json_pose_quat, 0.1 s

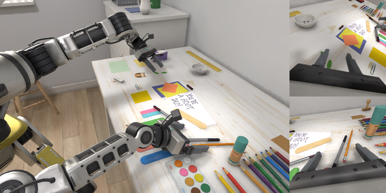R 574 285 20, 59 67 -45, 78 -62 9, 110. L 306 660 48, 78 -22 -59, -27 -96 1, 55. Camera 607 -163 488, -34 74 -58, 91 41 -1
{"right": {"position": [0.574, 0.285, 0.020], "rotation": [0.191, -0.757, -0.390, -0.489], "gripper": 0.110}, "left": {"position": [0.306, 0.660, 0.048], "rotation": [0.063, 0.885, -0.118, 0.446], "gripper": 0.055}}

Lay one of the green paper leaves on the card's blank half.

{"right": {"position": [0.574, 0.284, 0.017], "rotation": [0.185, -0.757, -0.393, -0.487]}, "left": {"position": [0.290, 0.678, 0.047], "rotation": [0.060, 0.884, -0.111, 0.451], "gripper": 0.040}}
